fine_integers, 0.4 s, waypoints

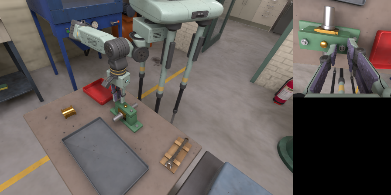R 498 319 118, -1 0 -100, 42 -91 0, 22. Base. Camera 688 808 620, -42 -60 -69, -86 50 8
49756,31926,11761,30665,6750,-104,2158,0,0,0

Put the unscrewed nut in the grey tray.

49593,32007,11531,30184,-8515,-66,2162,-49,19,1
